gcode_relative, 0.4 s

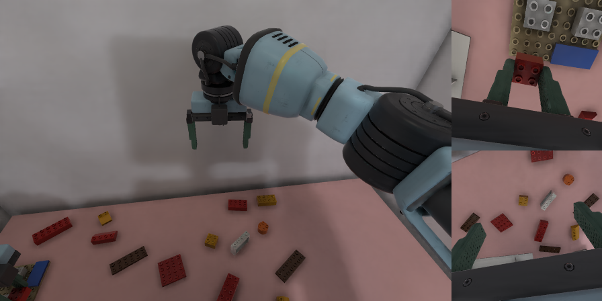R 594 -4 313, -1 0 -100, 0 -100 0, 110. L 372 467 63, 0 -1 -100, 100 6 0, 31. Base. Camera 174 -3 633, 77 -3 -63, -3 -100 0

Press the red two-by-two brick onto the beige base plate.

T2 G91 G1 X1.4 Y21.0 Z-3.2 A-0.1 B0.1 C2.7 S0.0
